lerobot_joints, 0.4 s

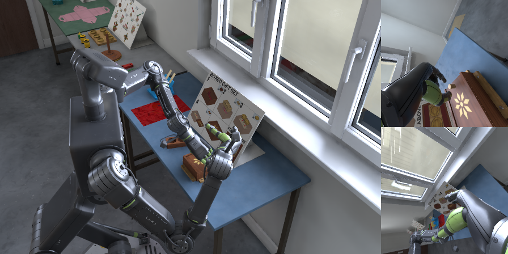R joints 37 19 0 120 -101 85 -85, 444 -74 410, -15 99 3, 88 15 -44, 96, tips 15 -12 123, 21 106 124, 4 106 125, -13 107 122, -28 104 102. L joints 80 48 -109 124 26 -44 24, 435 97 86, 44 15 -89, -33 94 0, 15, tips 15 -26 124, 15 -69 125, 6 -43 70, -10 -42 63, -21 -38 58. Torso joints 389. Base. Camera 106 -1071 1268, 17 76 -63, 97 -22 0
{"right_j1.pos": 37.2, "right_j2.pos": 19.3, "right_j3.pos": 0.3, "right_j4.pos": 120.0, "right_j5.pos": -101.2, "right_j6.pos": 84.7, "right_j7.pos": -85.0, "right_grip.pos": 100, "right_thumb_x.pos": 14.9, "right_thumb_y.pos": -12.0, "right_thumb_z.pos": 123.1, "right_index_x.pos": 21.1, "right_index_y.pos": 105.6, "right_index_z.pos": 124.2, "right_middle_x.pos": 3.9, "right_middle_y.pos": 106.3, "right_middle_z.pos": 125.3, "right_ring_x.pos": -12.5, "right_ring_y.pos": 106.7, "right_ring_z.pos": 121.6, "right_little_x.pos": -28.2, "right_little_y.pos": 104.4, "right_little_z.pos": 102.2, "left_j1.pos": 79.7, "left_j2.pos": 47.8, "left_j3.pos": -108.6, "left_j4.pos": 124.1, "left_j5.pos": 26.4, "left_j6.pos": -44.1, "left_j7.pos": 24.0, "left_grip.pos": 16, "left_thumb_x.pos": 14.9, "left_thumb_y.pos": -25.6, "left_thumb_z.pos": 123.9, "left_index_x.pos": 14.8, "left_index_y.pos": -68.7, "left_index_z.pos": 125.2, "left_middle_x.pos": 6.3, "left_middle_y.pos": -42.6, "left_middle_z.pos": 69.8, "left_ring_x.pos": -10.2, "left_ring_y.pos": -41.6, "left_ring_z.pos": 63.2, "left_little_x.pos": -20.9, "left_little_y.pos": -37.7, "left_little_z.pos": 57.9, "t1.pos": 388.9, "forward.pos": 0.0, "left.pos": 0.0, "turn_left.pos": 0.0}

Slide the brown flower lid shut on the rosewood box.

{"right_j1.pos": 37.3, "right_j2.pos": 19.3, "right_j3.pos": 0.3, "right_j4.pos": 120.0, "right_j5.pos": -101.2, "right_j6.pos": 84.7, "right_j7.pos": -85.0, "right_grip.pos": 100, "right_thumb_x.pos": 14.9, "right_thumb_y.pos": -12.0, "right_thumb_z.pos": 123.1, "right_index_x.pos": 21.1, "right_index_y.pos": 105.6, "right_index_z.pos": 124.3, "right_middle_x.pos": 3.9, "right_middle_y.pos": 106.3, "right_middle_z.pos": 125.3, "right_ring_x.pos": -12.6, "right_ring_y.pos": 106.7, "right_ring_z.pos": 121.6, "right_little_x.pos": -28.2, "right_little_y.pos": 104.3, "right_little_z.pos": 102.2, "left_j1.pos": 91.6, "left_j2.pos": 53.3, "left_j3.pos": -107.2, "left_j4.pos": 130.3, "left_j5.pos": 39.8, "left_j6.pos": -38.8, "left_j7.pos": 19.5, "left_grip.pos": 16, "left_thumb_x.pos": 15.1, "left_thumb_y.pos": -24.8, "left_thumb_z.pos": 124.0, "left_index_x.pos": 14.8, "left_index_y.pos": -67.7, "left_index_z.pos": 125.2, "left_middle_x.pos": 6.3, "left_middle_y.pos": -42.6, "left_middle_z.pos": 72.8, "left_ring_x.pos": -10.2, "left_ring_y.pos": -41.6, "left_ring_z.pos": 65.2, "left_little_x.pos": -21.1, "left_little_y.pos": -38.7, "left_little_z.pos": 58.7, "t1.pos": 388.7, "forward.pos": -0.2, "left.pos": -0.1, "turn_left.pos": 0.0}
